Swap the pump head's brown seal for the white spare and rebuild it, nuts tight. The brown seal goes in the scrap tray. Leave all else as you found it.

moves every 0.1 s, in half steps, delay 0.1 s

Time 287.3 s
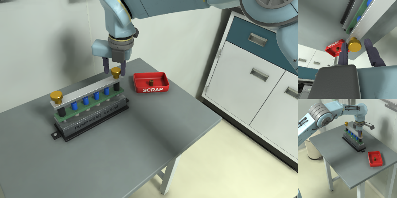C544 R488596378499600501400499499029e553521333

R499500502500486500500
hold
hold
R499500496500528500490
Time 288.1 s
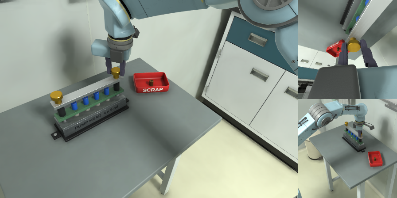C544 R488596377499600501405499533028e550519331

R491500490500604500500
R490500492500604500500
R488500495500604500500
R489500497500606500500
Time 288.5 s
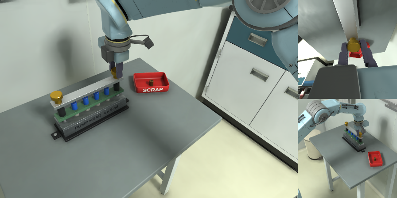C544 R486596375499600500456499590028e546518326

R487500499500608500500
R488500501500608500500
R488500503500610500500
R489500507500610500500
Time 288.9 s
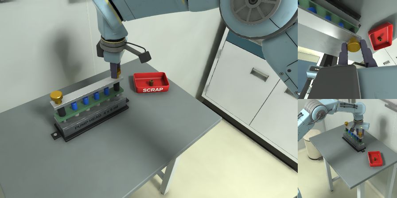C544 R483596375499600500535500594028e540520322

R490500509500608500500
R492500510500608500500
R495500512500610500500
R497500513500610500500
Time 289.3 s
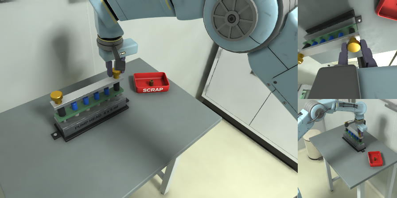C544 R481596377499600500593501538028e535523320

R501500512500608500500
R503500512500608500500
R505500511500608500500
R509500510500610500500
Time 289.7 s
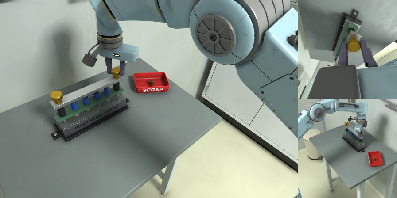C544 R482597380499600500591501458028e532527318

R511500510500612500500
R512500505500610500500
R513500503500610500500
R513500501500600500500
